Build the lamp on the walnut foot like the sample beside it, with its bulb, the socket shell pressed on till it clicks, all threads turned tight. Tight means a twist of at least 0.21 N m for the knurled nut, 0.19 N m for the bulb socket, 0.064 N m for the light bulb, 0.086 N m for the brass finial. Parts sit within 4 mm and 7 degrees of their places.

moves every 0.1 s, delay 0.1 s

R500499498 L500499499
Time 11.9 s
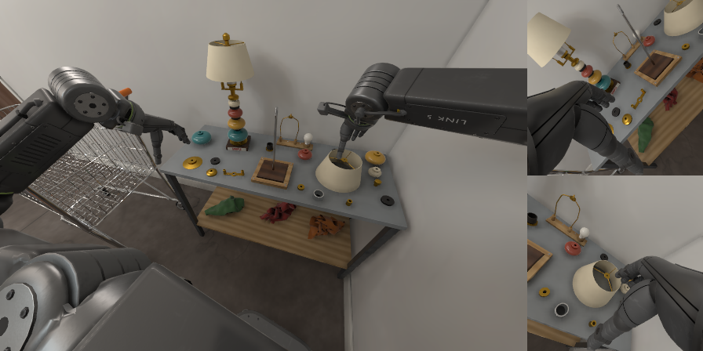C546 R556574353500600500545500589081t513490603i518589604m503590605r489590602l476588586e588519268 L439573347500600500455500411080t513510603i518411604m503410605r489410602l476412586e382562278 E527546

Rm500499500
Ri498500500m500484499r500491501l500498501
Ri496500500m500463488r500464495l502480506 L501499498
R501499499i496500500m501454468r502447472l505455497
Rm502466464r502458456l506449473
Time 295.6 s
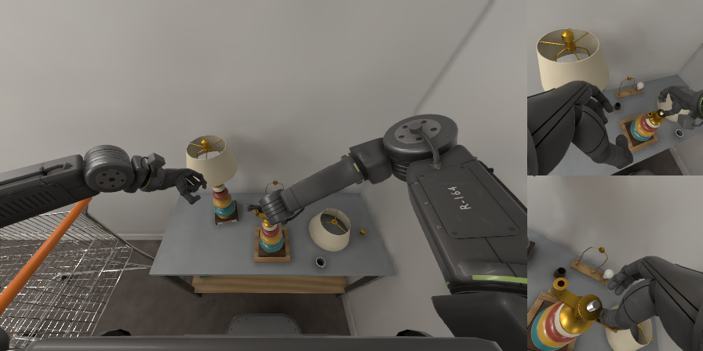C548 R511635332500600500526500597029t514519604i520561605m506562605r492534555l482533550e569550311 L460596321564572474497469405023t513485591i514436591m505463563r492467555l482467550e374551260 E500548

R499504497t504485501e496499501
R501504498e495496501
R503505499t504485501e495493501
R504505500t504485501e495493501
R504505500 Le500502501
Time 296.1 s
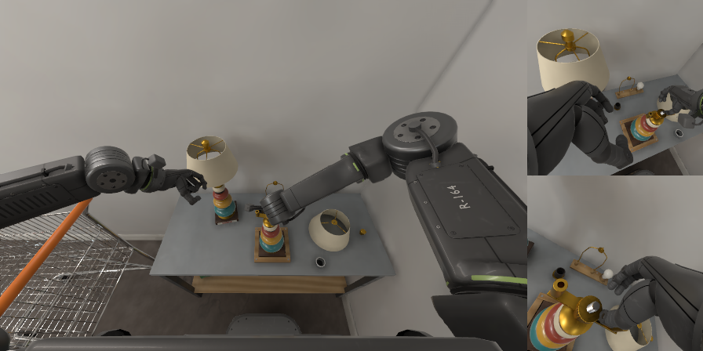C548 R512636333500600500526500597031t514518605i520561605m506562605r492534555l482533550e568548311 L460597321564572474497469405023t513485591i514436591m505463563r492467555l482467550e374552260 E500548

R504505500t504485500
R504504501t504488500
R506500503t497506499
R507500503t496511499
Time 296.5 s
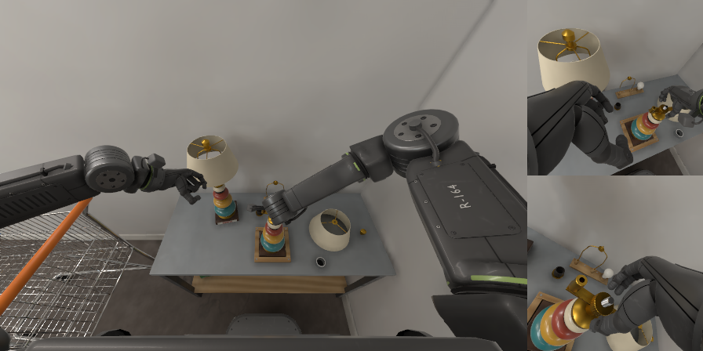C548 R514637333500600500526500597043t516506605i520561605m506562605r492534555l482533550e569548311 L460596321564572474497469405023t513485591i514436591m505463563r492467555l482467550e375552260 E500548

R508501502t496511499
R507501502t498508499
R507501503t499506500i500503500m500502500
R506500503t500505500i500502500
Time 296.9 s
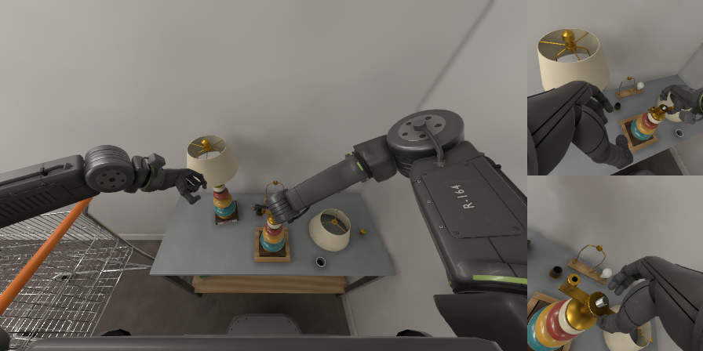C548 R516637335500600500526500597037t512513604i520562605m506562605r492534555l482533550e570548311 L460596322564572475497469405023t513485591i514436591m505463563r492467555l482467550e375552260 E500548

R506499502t501505500
R506496499
R506494496
R505493495t501501500
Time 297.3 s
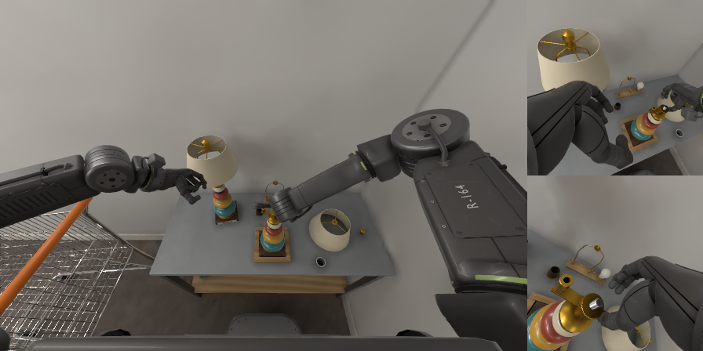C548 R517636335500600500526500597034t512517605i520563605m506564605r492534555l482533550e572547310 L460596321564572474497469405023t513485591i514436591m505463563r492467555l482467550e375552260 E500548

Rt500498500
Rt500498500
R502499499
hold
hold
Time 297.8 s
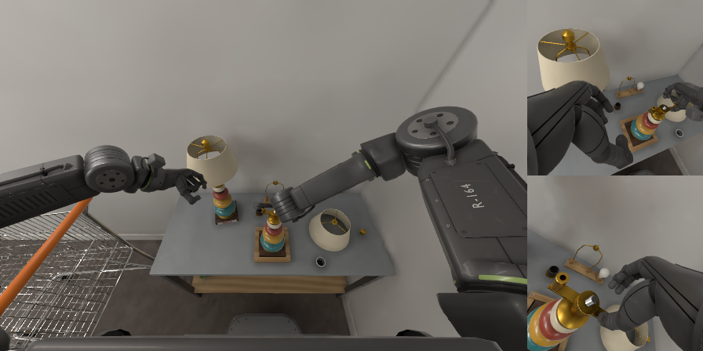C548 R518635334500600500526500597035t512516604i520563605m506564605r492534555l482533550e573546310 L460596322564572474497469405023t513485591i514436591m505463563r492467555l482467550e375552260 E500548

hold
R499500498500491500500t500499500i500501500m500501500
R497499498500482500500t500493500i500507500m500506500e505492498
R496499497500474500500t500488500i500512500m500512500
R495499497500470500500t500484500i500516500m499516500e520501494
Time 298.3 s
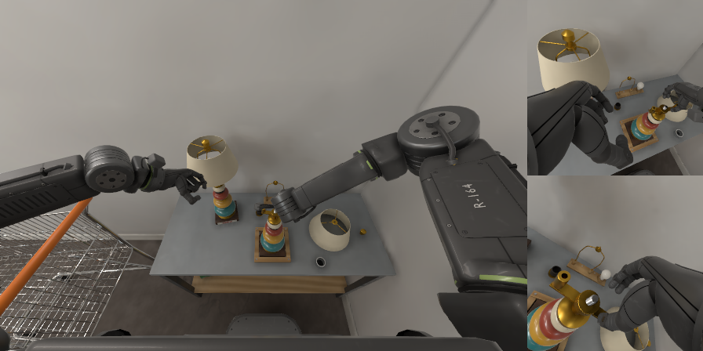C548 R517635334500600500515500599043t512512605i520568605m506567605r492534555l482533550e574544309 L460596321564572474497469405023t513485591i514436591m505463563r492467555l482467550e375552260 E500548

R495500496500468500500t500488500e530512491
R495500497500468501500m500506500e535517489
R496500497500468501500e533518488
R496499497500469501500e529517488
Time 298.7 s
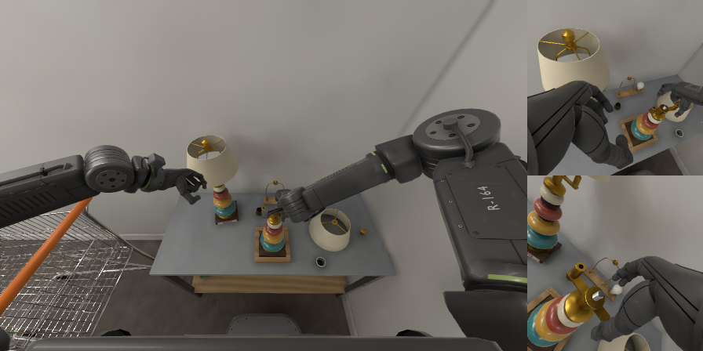C548 R515635333500600500482500598071t512498605i520581605m505581605r492534555l482533550e583548306 L460596322564572474497469405023t513485591i514436591m505463563r492467555l482467550e375551260 E500548

R495499497500469500500e526517489
R495499497501469500500e524516488
R495499498501468501500e518512490
R495499498500468501500e514508492
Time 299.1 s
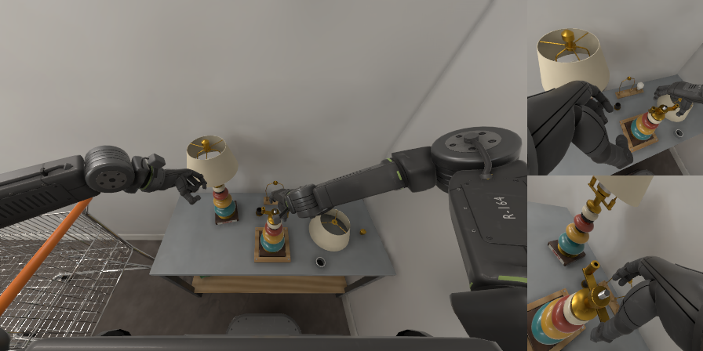C548 R513635333501600500450501586071t512497605i520581605m506581605r492534555l482533550e591553303 L460596322564572474497469405023t513485591i514436591m505463563r492467555l482467550e375552260 E500548

R496499498500469501500e509501495
R495499497500472501500e504498498
R497499498501477501500e500494501
R498499498501482500500
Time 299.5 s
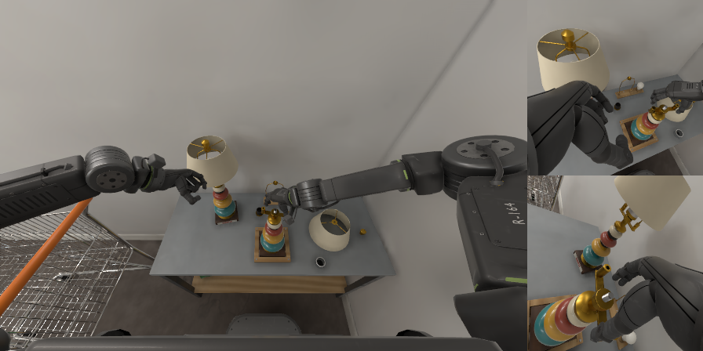C548 R512635332500600500424500565071t512497605i520581605m506581605r492534555l482533550e593553302 L460596322564572474497469405023t513485591i514436591m505463563r492467555l482467550e374552260 E500548

R499499499500486500500
R500500499500488500500
R500500499500488500500
R500500499500489500500
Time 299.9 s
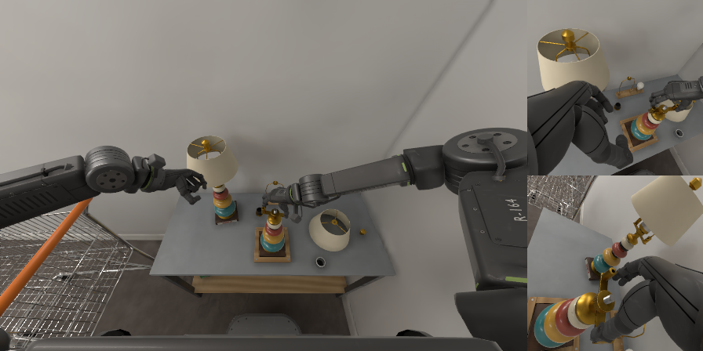C548 R511635332500600500415500552072t513497605i520581605m506581605r492534555l482533550e590549303 L460596322564572474497469405023t513485591i514436591m505463563r492467555l482467550e375552260 E500548

R501500498500489500500
R500500498500488500500t498500500
R500500498500488500500i502500500
R500499499500488500500t496500500
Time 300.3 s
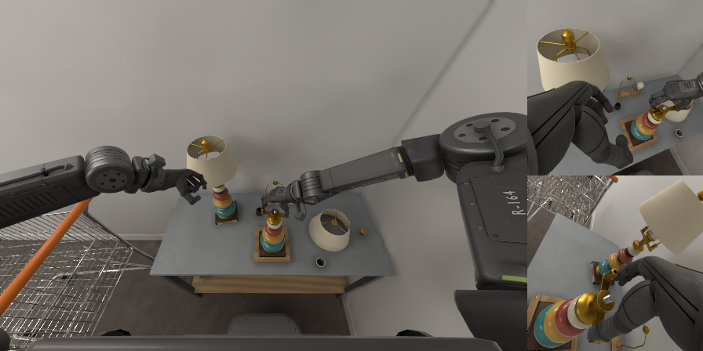C548 R511635332500600500408500540073t516496605i517582605m506581605r492534555l482533550e585542305 L460596321564572474497469405023t513485591i514436591m505463563r492467555l482467550e374552260 E500548

Rt494501500
R501499498t492501500
Ri504498501
Rt491502499
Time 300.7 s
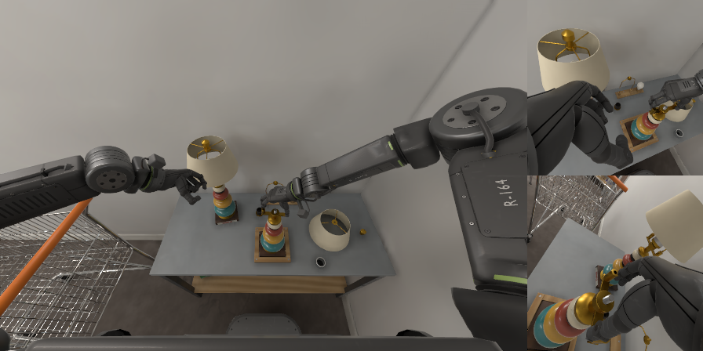C548 R511635333500600500406500535074t517496605i518583605m506581605r492534555l482533550e581537306 L460596321564572474497469405023t513485591i514436591m505463563r492467555l482467550e375552260 E500548

Ri504498501
Rt490502499i504497501
Rt489502499i504496500
R501500497500498500500
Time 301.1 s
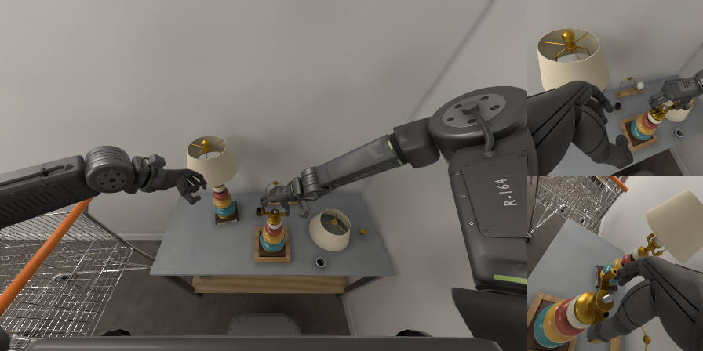C548 R511635333500600500406500535073t516497604i520583605m506581605r492534555l482533550e581537306 L460596321564572474497469405023t513485591i514436591m505463563r492467555l482467550e375552260 E500548

R500500496500495500500t490502499e488492502
R500500496501494500500t495501500i499500500e488491502
Ri498501500
Rt498500500i498502500
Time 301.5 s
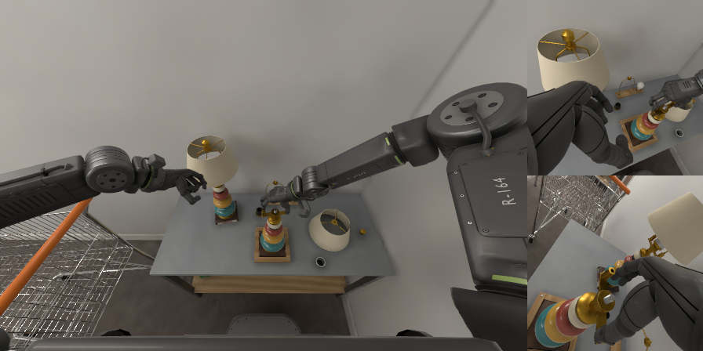C548 R511635332500600500405500531070t509498604i522580605m506581605r492534555l482533550e578535306 L460596322564572474497469405023t513485591i514436591m505463563r492467555l482467550e375552260 E500548

Rt498500500
Rt499500500
hold
Rt500501500
hold
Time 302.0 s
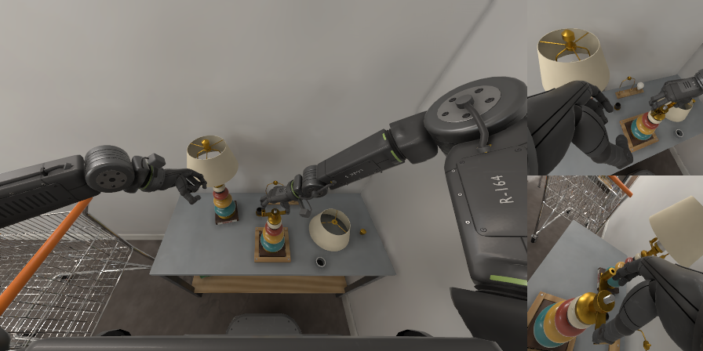C548 R511635332500600500404500529071t511498604i520582605m506581605r492534555l482533550e577534306 L460596322564572474497469405023t513485591i514436591m505463563r492467555l482467550e375552260 E500548

Rt501500500
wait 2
R497502494499505500500t502506500i500494500m500495500e535539493
R499502496500512500500t502512500i500489500m500489500e550557487
R502501498501519500500t501512500i500493500m500488500
R506500501502522500500t501512500i501503500m500488500
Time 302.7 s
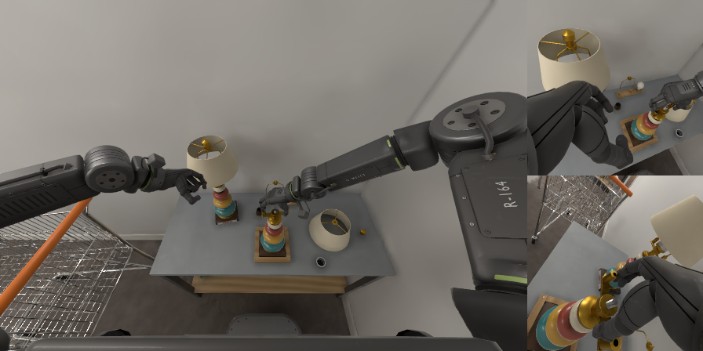C548 R510636331500600499406500535057t512506604i519576605m506574605r492534555l482533550e589547303 L460596321564572474497469405023t513485591i514436591m505463563r492467555l482467550e375552260 E500548

R504500500502523500500t500502500i501498500m500500499
R501500500501523500500t501514499i500489500m500494499r500500499l501500499
R500501500501523500500t502527494i499480499m499488497r500500497l501500498
R500501500501522500500t500501500i500499500m500496500r500500501l500500501
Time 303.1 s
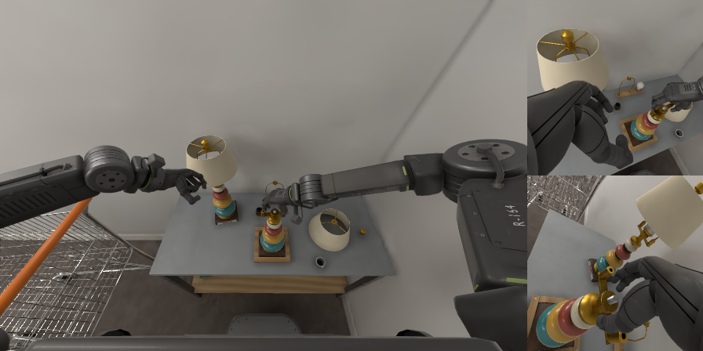C548 R511636331500600500418500557036t513518604i520569605m505565605r492534555l482533549e594558300 L460596322564572475497469405023t513485591i514436591m505463563r492467555l482467550e374552260 E500548

R501501500501522501500t499495501i500501500m500500501r500500501l500500501
R500501500501521501500t500499500i500498500m500501501
R500501499500521501500t500498500i500495500m500500501
R500501498500518500500
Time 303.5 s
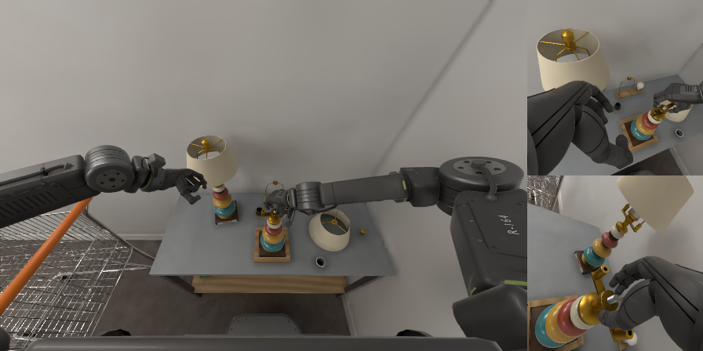C548 R511636332500600500433500575031t513519604i520564605m505562605r492534555l482533550e595565299 L460596322564572474497469405023t513485591i514436591m505463563r492467555l482467550e375552260 E500548

R500500497500513500500
hold
hold
hold
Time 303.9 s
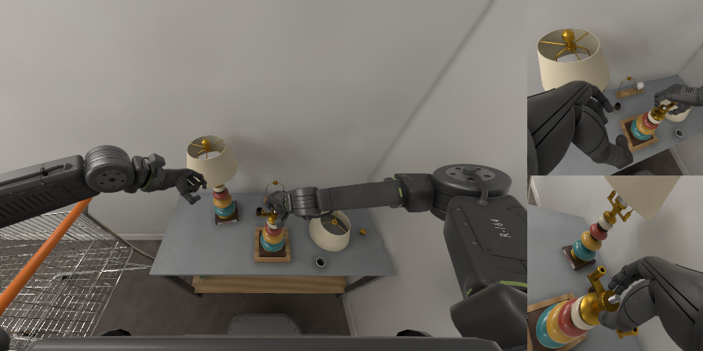C548 R511637331500600500444500583032t513517604i520562605m505562606r492534555l482533550e594567299 L460596322564572474497469405023t513485591i514436591m505463563r492467555l482467550e375552260 E500548

hold
R501499500t500501500i500499500m500499500
R501499500500501500500t500505500i500497500m500497499
Rt500501500i500498500m500497500
R501499500t500504500i500495500m500495500
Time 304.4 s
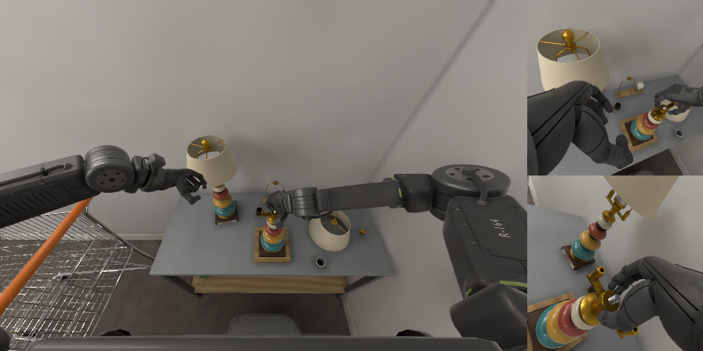C548 R511636331500600500445500584028t513519604i520560605m505560605r492534555l482533550e594567299 L460596322564572474497469405023t513485591i514436591m505463563r492467555l482467550e375552260 E500548

Rt500499500i500495500m500495500
Ri500495500m500495500
Rt500506499i500498499m500498499
Rt501518496i499493498m500494497r500501498l500501499
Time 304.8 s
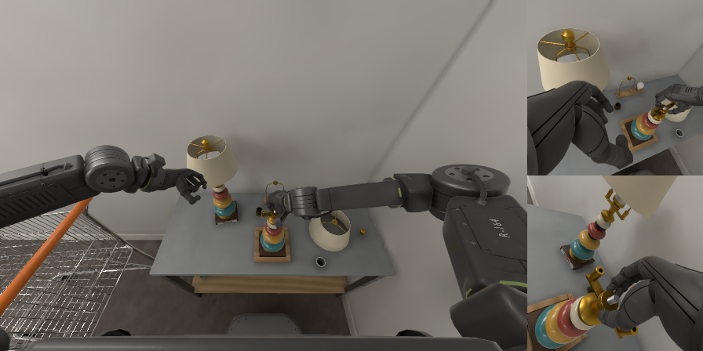C548 R511636332500600500445500584025t513518604i520556606m505556606r492534555l482533550e594567299 L460596322564572474497469405023t513485591i514436591m505463563r492467555l482467550e375552260 E500548

Rt503528490i499489496m500489495r500500497l501500498
R501499499500501500500t503530489i498487496m499488495l501500498
R501499499500508500500i498485495m499486494r500500498l501500498
R500499499500515500500r500500498l500500498
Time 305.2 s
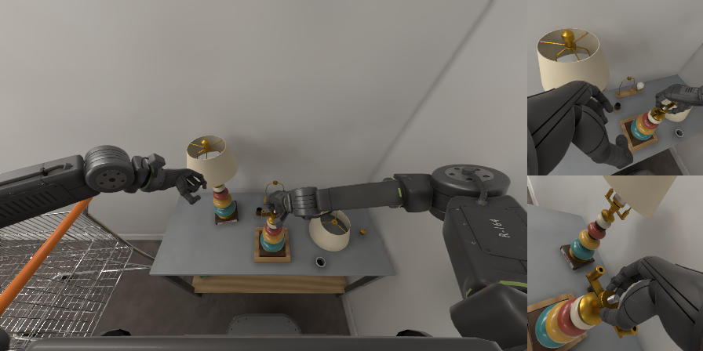C548 R511636332500600500446500584022t513522604i520556605m505555605r492534553l483533548e594567299 L460596322564572474497469405023t513485591i514436591m505463563r492467555l482467550e374552260 E500548

R501499499500519500500r500500498l500500498
R501499499500520500500r500500498l500500498
R501499499500522500500
R501499499500522500500t506529489i498487496r500500498l500501498e486504507
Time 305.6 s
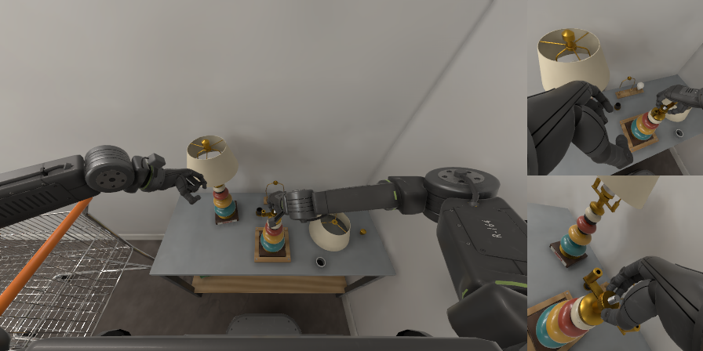C548 R511636331500600500463500593021t510522604i520555605m505555605r492534550l482533545e592571300 L460596322564572474497469405023t513485591i514436591m505463563r492467555l482467550e375552260 E500548

R502499499501517500500
Rt510529489r500501498
R502499499500505500500
R502499499500502500500
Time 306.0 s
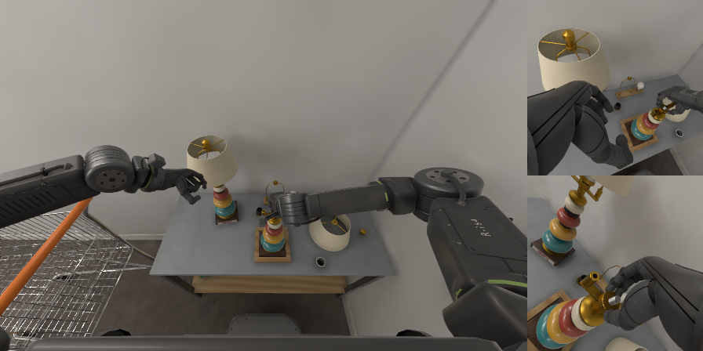C548 R511636331500600500479500598020t507522604i521554605m505556605r492534548l482534544e589571301 L460596322564572474497469405023t513485591i514436591m505463563r492467555l482467550e375552260 E500548

Rt512529489r499501499l500501499
hold
R502499499500502500500t510523493i497491497m499489496r500501500e498497502
R502499500500509500500t503508499i499497499m500496499r501500500e491492507
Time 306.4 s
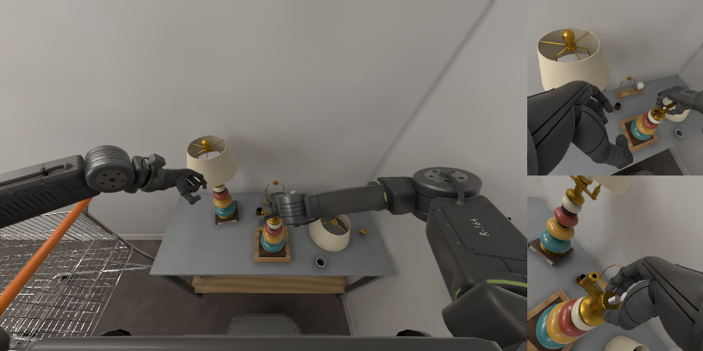C548 R511636331500600500480500598020t508522604i521554605m505556605r491535547l482535543e589571301 L460596322564572474497469405023t513485591i514436591m505463563r492467555l482467550e375552260 E500548

R502499500500517500500t500499500i500501500m500501500l500499501e483486512
R502498500500523500500t500499500i500501500r500499500e476483515
R501498499500526500500t501499500i500501500m500502500e470479517
R500498499500527500500t501498500i500502500m500503500e463469519
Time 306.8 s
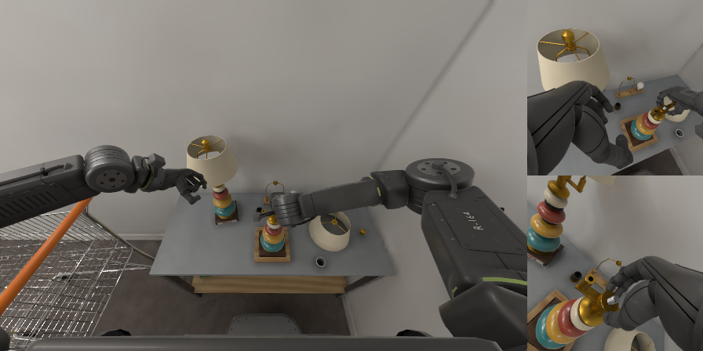C548 R511636332500600500501500600025t506519604i521556605m505557605r492535547l482534544e583566305 L460596322564572474497469405023t513485591i514436591m505463563r492467555l482467550e375552260 E500548

R499498499500528500500t502495500i500506500m500506500r500500501l501500501e456459520
R500498500500528499500t504490500i499511500m500510500r500499503l500500501e453455518
R501498500500528499500t504487500i499515500m500514500r500499506l501499504e453460513
R502497501500528499500t503485500i499517500m500517500l500499504e456467508
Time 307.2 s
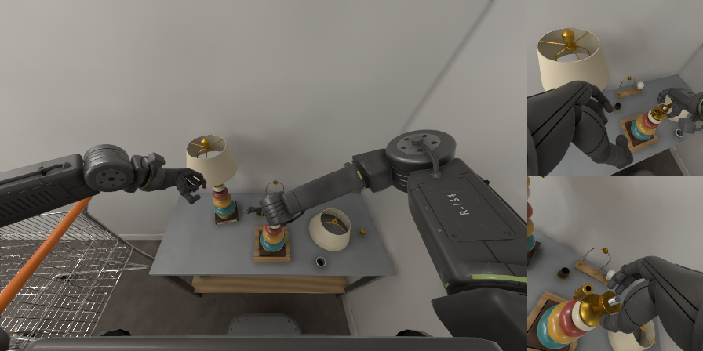C548 R511635332500600500530500595045t510510604i521567605m505568605r492533551l482533545e569553311 L460595322564572474497469405023t513485591i514436591m505463563r492467555l482467550e375551260 E500548

R502497500500528500500t502487500i499514500m500514500l500500502e459472505
R501498500500528500500m500508500r500500502l500500501e462478503
R501497500500528500500t501496500l500500501e464481501
R500498500500528500500i500501500l501499502e468486500
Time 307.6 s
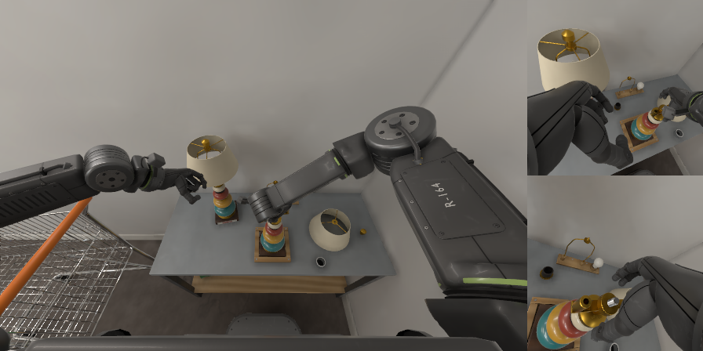C548 R511636332500600500557500582071t512497604i520581605m505582606r492533554l482533548e557546312 L460596322564572474497469405023t513485591i514436591m505463563r492467555l482467550e375552260 E500548

R500498499500528499500r500501501l500500501e470490499
R500498499500526500500l500500501e473490498
R501498499500522500500
R501498499500515500500
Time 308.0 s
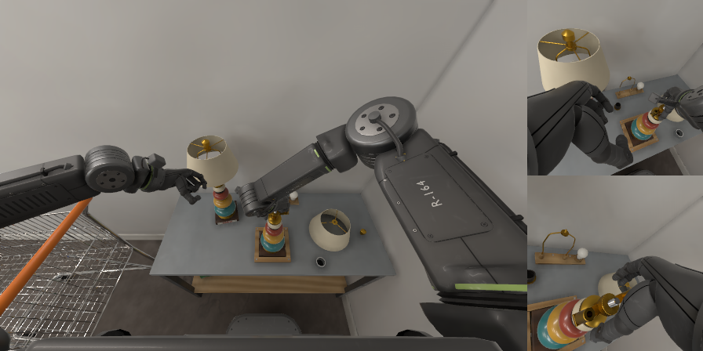C548 R511635332500600500578500562072t512497604i520581605m505582606r492534555l482533550e549542312 L460596321564572474497469405023t513485591i514436591m505463563r492467555l482467550e375552260 E500548

R501499499
hold
R501500499
hold
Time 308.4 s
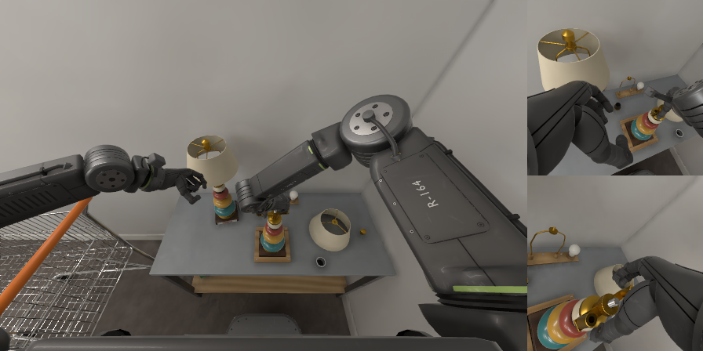C548 R511635332500600500583500556072t512497604i520581605m505582606r492534555l482533550e548542312 L460596321564572474497469405023t513485591i514436591m505463563r492467555l482467550e375551260 E500548

hold
R501499499501503500500e494497499
R501499499501506500500e492497499
R501499499500509500500
R502499499500510500500e491498499
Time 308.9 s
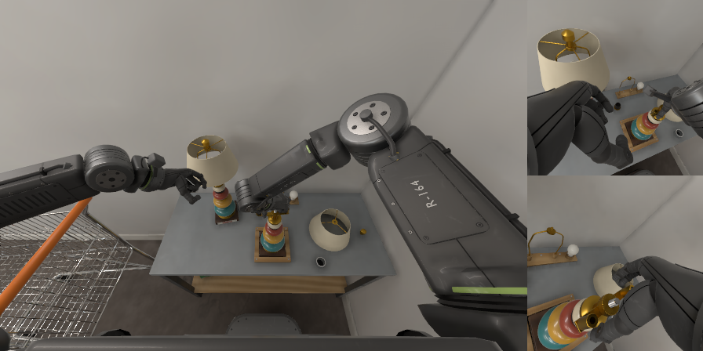C548 R511635332500600500586500551072t512497604i520581605m505582606r492534555l482533550e546542312 L460596321564572474497469405023t513485591i514436591m505463563r492467555l482467550e375552260 E500548

R502500499500510500500
R502500499500511500500
R501499499500511500500e493500499
R501499499500511500500
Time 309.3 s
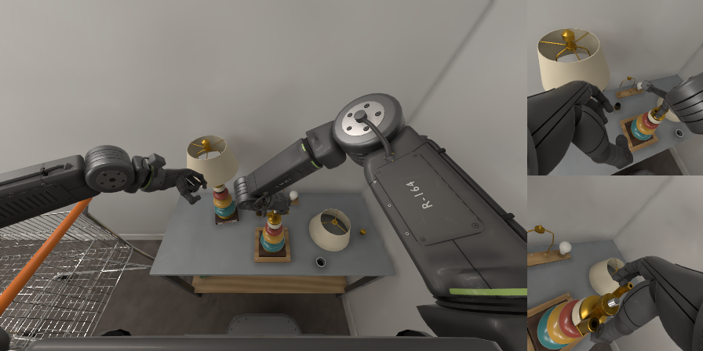C548 R511635332500600500591500542073t511497604i520581605m506582606r492534555l482533550e544542311 L460596322564572474497469405023t513485591i514436591m505463563r492467555l482467550e375552260 E500548

R501499499500510500500e493499499
R501499499500510500500t504501501
R502499499500508500500m498499500e494499499
R502500499t506502501
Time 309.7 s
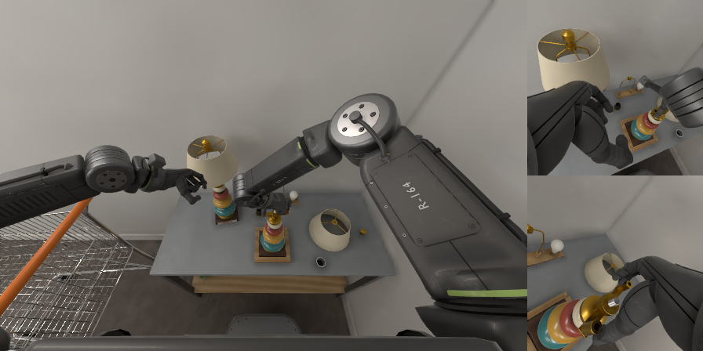C548 R511635332500600500594500533074t508496604i520581605m507583605r492534555l482533550e543542311 L460596321564572474497469405023t513485591i514436591m505463563r492467555l482467550e375552260 E500548

hold
Rt505509502i500496501m498496500r500500499l500500499
Rt505517502i500492501m498492500r500500497l501500498
Rt505519502i499492501m498491500
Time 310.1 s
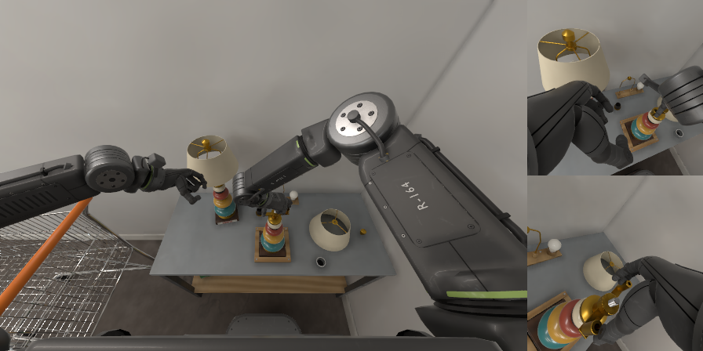C548 R511635333500600500595500532060t508505605i520576606m508580605r492534553l482533548e542541311 L460596322564572474497469405023t513485591i514436591m505463563r492467555l482467550e375552260 E500548

Rr500500498l501500498
Rt504502500i500501500m498496500r499500498l500500498
R500499497500498500500t501484499i501508499m498505500r499500502l500500502
R500499497500492500500m498507500e505502501
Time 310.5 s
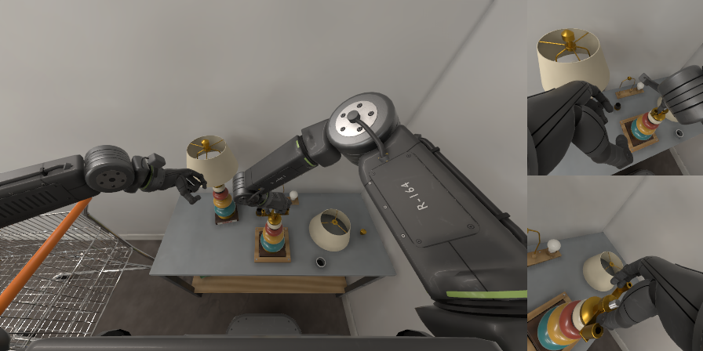C548 R511635332500600500595500532055t512510606i520578606m507578605r491534553l482533548e542541310 L460596321564572474497469405023t513485591i514436591m505463563r492467555l482467550e375552259 E500548

R500498497500487500500t500482498m498507500
R500498497500484500500t501483496m498506499r500500502l500500501e511503502
R499498498500483500500t502487496
R499499499500484500500t502492498m500499500e512504502
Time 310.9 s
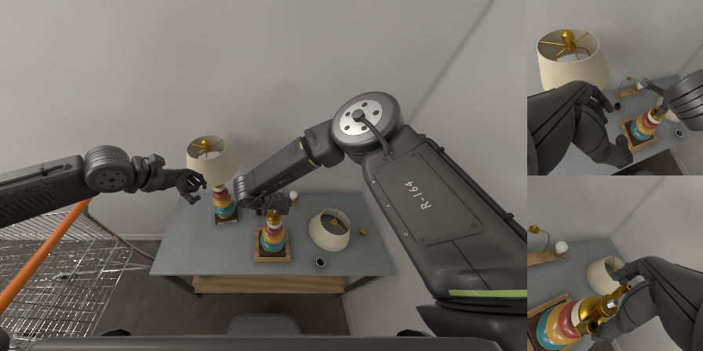C548 R511635332500600500589500545076t512494603i520581606m505584605r491534555l482533550e544541312 L460596321564572475497469405023t513485591i514436591m505463563r492467555l482467550e375552260 E500548

R500499499500488500500t500501501
Rt500505502m501498501
hold
Rm500499500
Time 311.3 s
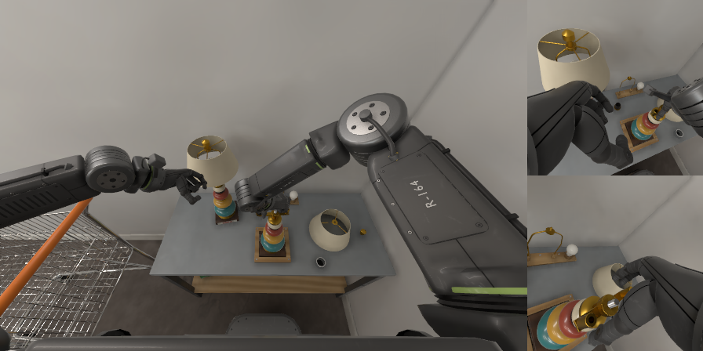C548 R511635332501600500584500554074t513495604i520581606m505583606r491534556l482533550e546542311 L460596321564572474497469405023t513485591i514436591m505463563r492467555l482467550e375552260 E500548

hold
Rt500501500
hold
R501491499500499501500e499489498
R501475499e499474495
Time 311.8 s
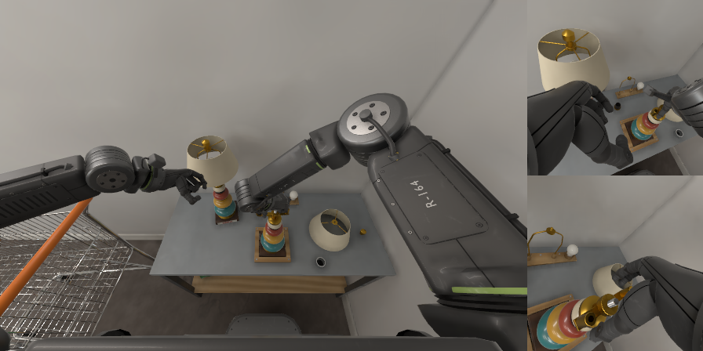C548 R511634332500600500584500555072t513497605i520581606m505582605r491534556l482533550e547541311 L460596321564572474497469405023t513485591i514436591m505463563r492467555l482467550e375552260 E500548

R499464505501494501500t500505500i500496500m500495500e501466493
R496464515502486501500t500510500i500490500m500489500e503468493
R492476527503477501500t500511500i500490500m500488500e505479495
R489491536504469502500t500504500i500501500m501500500e508494499
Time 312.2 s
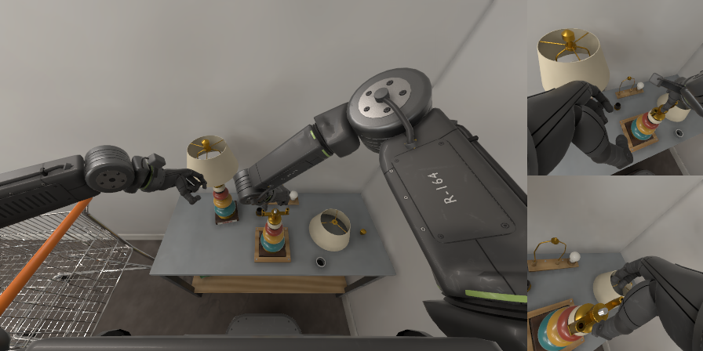C548 R509624336499600501577500564054t513506605i520572606m505572605r491534556l482533550e547531310 L460596322564572474497469405023t513485591i514436591m505463563r492467555l482467550e375552260 E500548

R488504541505465505500t500508500i500498500m500497500r500500499e519511504
R487512543506464508500t500501500i500498500m500497500r501500500e530525507
R487517541506465513500t500503500i500498500m500495500e543540508
R488521538506468519500i500497500e551546505
